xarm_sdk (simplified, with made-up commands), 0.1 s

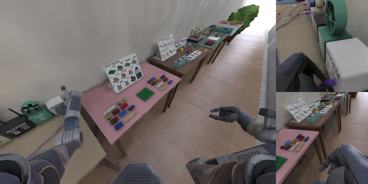R 359 -381 260, 45 56 -69, 78 -63 0, 9, tips 15 30 124, 15 64 126, 6 44 74, -10 40 66, -22 39 59. L 530 596 43, 37 42 -83, 76 -65 0, 3, tips 17 -33 124, 16 -57 126, 7 -45 63, -10 -43 56, -22 -42 51. Base. Head 0 46. Camera 113 1 673, 70 0 -72, 0 -100 0
right.set_servo_cartesian([359.1, -381.2, 260.5, -179.7, -46.0, 51.0])
right.set_gripper_position(81)
right.move_thumb(15.3, 29.8, 124.2)
right.move_index(15.1, 64.0, 125.5)
right.move_middle(6.3, 43.8, 74.5)
right.move_ring(-9.7, 39.9, 65.8)
right.move_little(-21.7, 39.1, 59.2)
left.set_servo_cartesian([530.0, 596.4, 42.7, -180.0, -34.1, 49.2])
left.set_gripper_position(25)
left.move_thumb(17.1, -33.3, 123.9)
left.move_index(15.8, -57.2, 125.8)
left.move_middle(6.9, -44.9, 62.8)
left.move_ring(-9.8, -42.9, 56.0)
left.move_little(-21.6, -42.0, 50.6)
base.move(0.0, 0.0, 0.0)
head.move(0.0, 45.8)

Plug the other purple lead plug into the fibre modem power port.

right.set_servo_cartesian([359.0, -381.5, 260.4, -179.6, -46.0, 51.0])
right.set_gripper_position(76)
right.move_thumb(15.7, 29.6, 124.2)
right.move_index(14.9, 63.7, 125.4)
right.move_middle(6.2, 43.9, 74.6)
right.move_ring(-9.7, 39.8, 65.8)
right.move_little(-21.3, 38.9, 58.7)
left.set_servo_cartesian([529.4, 595.6, 42.8, -180.0, -34.1, 49.2])
left.set_gripper_position(54)
left.move_thumb(17.1, -30.3, 123.9)
left.move_index(15.9, -60.2, 125.8)
left.move_middle(6.8, -45.0, 62.8)
left.move_ring(-9.9, -43.1, 55.9)
left.move_little(-21.3, -42.1, 50.4)
